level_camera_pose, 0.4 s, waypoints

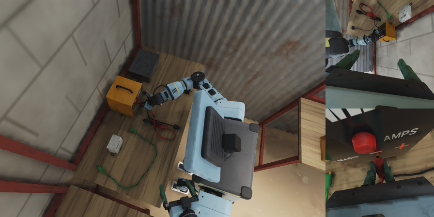R -72 1245 629, -54 82 19, 33 0 95, 22. L 105 809 34, -26 50 83, -96 -21 -17, 110. Base. Camera 1302, 6 90 43, 100 -7 0
R482811407446582519533500595022 L526702258474550583404479483110 B500500500

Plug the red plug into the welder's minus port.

R481812408446582519533500595000 L526702259
